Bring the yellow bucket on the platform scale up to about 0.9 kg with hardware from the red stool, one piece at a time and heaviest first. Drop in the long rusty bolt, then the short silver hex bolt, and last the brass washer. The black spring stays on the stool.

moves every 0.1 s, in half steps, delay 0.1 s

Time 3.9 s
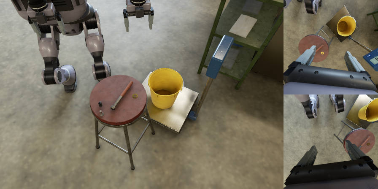C556 R403653436500600500599500514094e331602430 L497654447499600500599501515094e515598516

hold
L502500501
L506500501497500501500
L513502500496498503500
L522506501494498503500
L532508499491498504500
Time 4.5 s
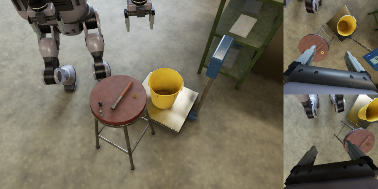C556 R403653436500600500599500514094e331602430 L499654447498600499599502515094e515600517

L537512499488498505500e515546526
L538520497487498507500e516556525
L533526493485502508500e517568520
L530534486485504508500e515578510
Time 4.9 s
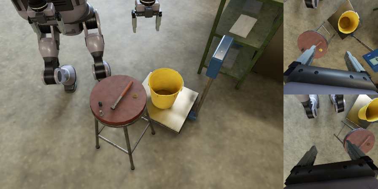C556 R403653436501600500599499514094e331601430 L506657446494599490598507516094e519610522

L521540477486508509500e513586498
L507544465486512509500e509590487
L493544453485514508500
L478542443486518506500e498586453
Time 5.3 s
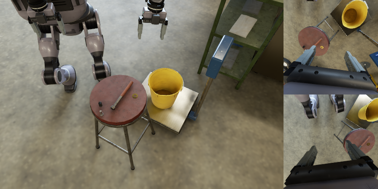C556 R403653436500600500599500514094e331601430 L510665441486597480598516509094e522629522

L462534430485524503500e492578442
L450524424484528501500e486568429
L438514420485530499500e480554422
L431506420485530494500e476540417
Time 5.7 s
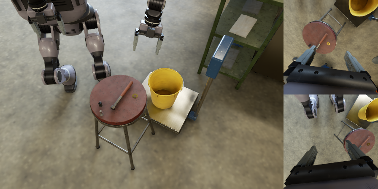C556 R403653436501600500599500514094e331601430 L503672427479594472598519490094e520646510

L429494424486530492500e474526421
L429486428485528490500e472516424
L434482438486526488500e471508430
L440480448488522489500e475500441
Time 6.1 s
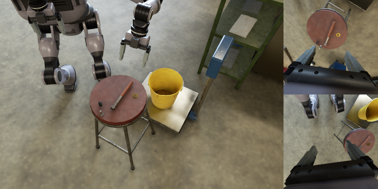C556 R403653436500600500599500514094e331601430 L488672410477592467593511466094e514652492

L450480458491518491500
L464484470493514492500
L475488482496508495500
L488494493496504498500
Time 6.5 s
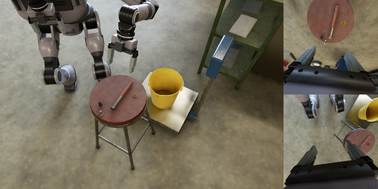C556 R403653436500600500599500514094e331601430 L476668401479591464588501452094e509652481

L496498498
hold
hold
hold
R500506500e500508500 L500508500e502504501
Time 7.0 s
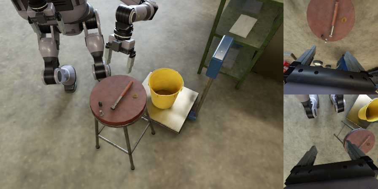C556 R403653436500600500599500514094e331601430 L475667400479591463587500451094e508652480

R500518500e500520500 L500518500e502516501
R500532500e500532500 L500530500e500530500
R500542500e500540500 L500540500e500540500
R500552500e501546498 L500552500e501546503
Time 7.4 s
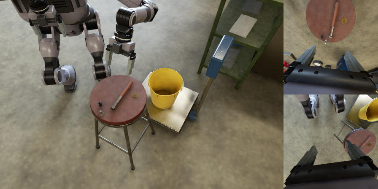C556 R403657436500600500599500514094e331605430 L475671400479591463587500451094e508656480

R500550500e501546498 L500552500e501544503
R500542500e500542500 L500544500e500542500
R500542500e500542500 L500542500e500542500
R500540500e500540500 L500538500e499540497
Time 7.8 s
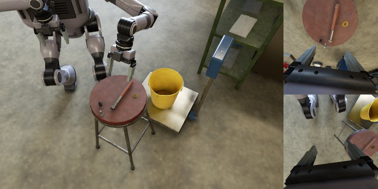C556 R403667436500600500599500514094e331615430 L475681400479591463587500451094e509665480

R500540500e500540500 L500538500e499540497
R500540500e500540500 L500540500e499540497
R500540500e500540500 L500542500e500540500
R500538500e500540500 L500540500e500538500
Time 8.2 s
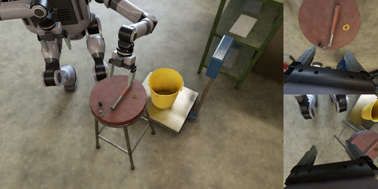C556 R403677436500600500599500514094e331624430 L475690400479591463587500451094e509674480

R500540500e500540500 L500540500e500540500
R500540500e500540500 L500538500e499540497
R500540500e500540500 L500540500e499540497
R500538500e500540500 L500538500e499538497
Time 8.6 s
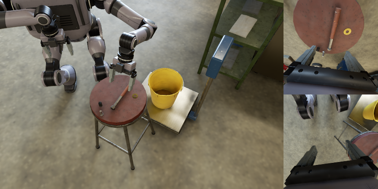C556 R403685436500600500599500514094e331633430 L475699400479591463587500451094e509683480

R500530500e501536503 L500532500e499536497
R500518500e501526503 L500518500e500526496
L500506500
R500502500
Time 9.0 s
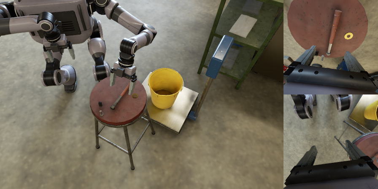C556 R403692436500600500599500514094e331640430 L475706400479591463587500451094e509691480

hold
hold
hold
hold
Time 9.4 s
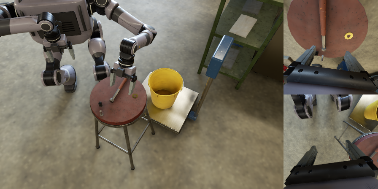C556 R403692436500600500599500514094e331641430 L475706400479591463587500451094e509691480

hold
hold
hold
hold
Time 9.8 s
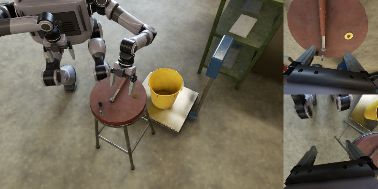C556 R403692436500600500599500514094e331641430 L475706400479591463587500451094e509691480

L494502515500498500460
L487504529500494500460
L481510544500492500460
R500500500 L480522551500492500500
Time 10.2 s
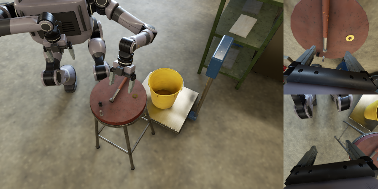C556 R403692436500600500599500514094e331641430 L474706403480591462588500453094e510691482

L486542535502494501472
L495556513
L499550502500500500500
L500534500
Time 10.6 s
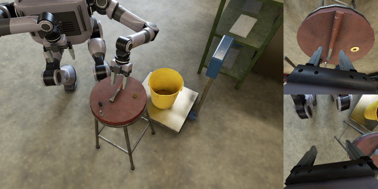C556 R403692436500600500599500514094e331641430 L471714410482591462590500457050e512694489

L500518500
hold
hold
hold
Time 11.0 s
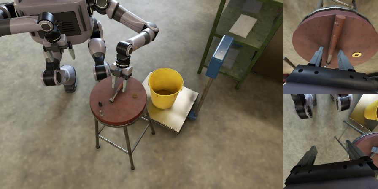C556 R403692436500600500599500514094e331641430 L471719410482591462590500457049e512696491

hold
hold
L500500500500500500460
L500500500500500500460
L500500500500500500460
L500500500500500500462
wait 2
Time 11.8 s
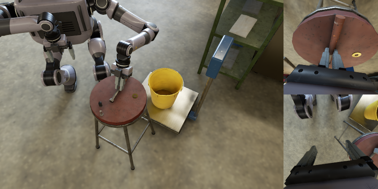C556 R403692436500600500599500514094e331641430 L471719410482591462590500457015e512695491

L500488500
L500466500
L502438501
L506416506
L525422522503500499500
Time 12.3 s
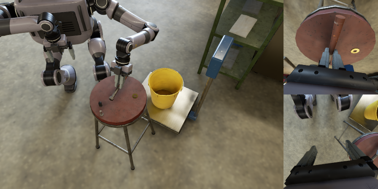C556 R403692436500600500599500514094e331641430 L471713410482591462590500457015e512694489

L548444546509500496500
L570468564512500495500
L581482574514500494500
L585494579515500492500
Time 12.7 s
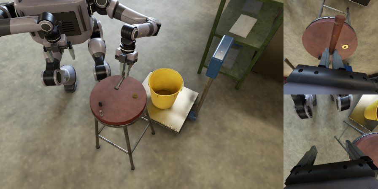C556 R403692436500600500599500514094e331641430 L481700419484593467590500456015e516686493

L584498581515500492500
L582508580515500492500
L581520577516500491500
L579538573516500491500
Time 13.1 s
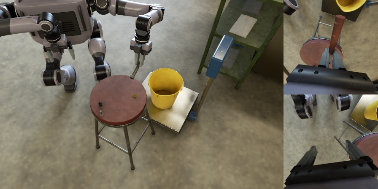C556 R403692436500600500599500514094e331641430 L499701436489597478590500456015e521677512

L573552571518500491500
L567564565519500490500
L561572560519500490500
L557580555518500491500
